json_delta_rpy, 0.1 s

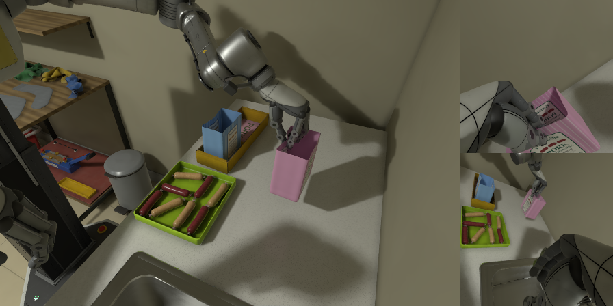R 579 -239 271, 0 0 -100, 70 71 0, 31, tips 15 27 134, 25 74 136, 6 74 135, -11 75 132. L 828 233 205, 10 1 -99, -99 -5 -10, 0, tips 17 -42 136, 25 -56 136, 7 -56 137, -12 -52 132. Base. Camera 929 -298 607, -33 69 -64, 91 42 -1

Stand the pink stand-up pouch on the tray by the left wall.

{"right": {"position": {"x": 0.0, "y": -0.4, "z": -0.1}}, "left": {"position": {"x": -6.3, "y": 10.9, "z": 0.1}, "rotation": {"roll": -0.4, "pitch": -0.1, "yaw": -0.5}}}
